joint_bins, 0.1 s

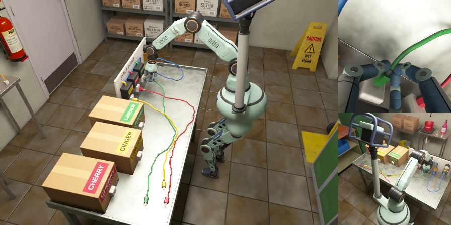R joints -4 39 88 7 40 -108, 563 64 59, 8 9 -99, -29 95 6, 3, tips 0 -16 145, 3 4 145, -7 5 142. Torso joints 275. Base. Camera -135 1392 1154, 28 -67 -69, -93 -38 0

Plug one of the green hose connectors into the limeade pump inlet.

128 128 128 128 128 128 45 128 128 129 128 128 128 128 128 128 128 128 128 128
